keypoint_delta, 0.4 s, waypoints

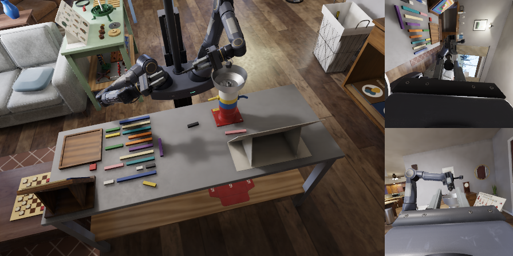R -215 749 929, 91 -38 15, 20 9 -98, 36. L -40 729 960, -94 27 -20, -29 -96 3, 23. Base. Camera 1151, -6 78 62, 100 8 0

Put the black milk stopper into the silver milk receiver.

R498501500499499500500499500 L525462502531593505530545509 B500500500
